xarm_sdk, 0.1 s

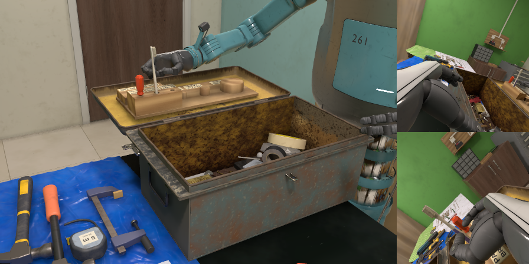R 541 -344 992, 73 67 -11, 66 -74 -12, 7, tips 17 31 106, 18 63 107, 7 43 73. L 377 159 1005, 1 -92 -39, -99 4 -12, 96, tips 15 12 123, 21 -106 124, 4 -106 125. Base. Camera 1089 453 1321, -58 -68 -45, -77 64 2
right.set_servo_cartesian([541.2, -344.2, 991.8, -131.4, -80.8, -6.4])
right.set_gripper_position(61)
right.move_thumb(17.3, 31.2, 105.8)
right.move_index(17.9, 62.9, 106.8)
right.move_middle(6.7, 43.3, 73.1)
left.set_servo_cartesian([376.6, 159.0, 1004.7, -163.1, -65.7, -107.9])
left.set_gripper_position(850)
left.move_thumb(15.1, 11.9, 123.1)
left.move_index(21.2, -105.6, 124.3)
left.move_middle(4.1, -106.2, 125.3)
base.move(0.0, 0.0, 0.0)

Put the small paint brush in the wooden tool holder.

right.set_servo_cartesian([517.4, -320.6, 995.5, -158.9, -76.8, 22.4])
right.set_gripper_position(43)
right.move_thumb(17.3, 31.9, 105.6)
right.move_index(17.7, 62.5, 106.5)
right.move_middle(6.6, 43.3, 73.6)
left.set_servo_cartesian([376.8, 159.1, 1004.6, -163.1, -65.7, -107.8])
base.move(0.0, -0.1, 0.0)
